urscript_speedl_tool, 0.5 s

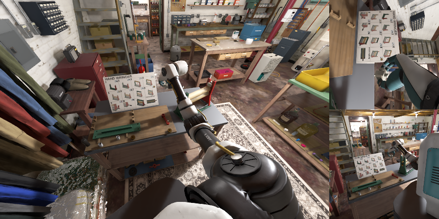R 17 439 681, 19 88 44, -91 -1 41, 30, tips 15 24 124, 24 69 125, 6 69 125, -10 43 56, -22 42 51. Base. Head -35 43. Camera 674, 1 71 70, 100 -1 0

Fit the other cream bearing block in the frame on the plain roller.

speedl(in_tool([-0.008, -0.075, -0.103, -0.30, 0.02, -0.67]), a=5)
rq_move(214)
set_thumb([0.000, 0.000, 0.000])
set_index([0.000, 0.000, 0.000])
set_middle([0.000, 0.000, 0.000])
set_ring([0.000, 0.000, 0.000])
set_little([0.000, 0.000, 0.000])
set_base([0.000, 0.000, 0.000])
set_head([0.00, 0.00])
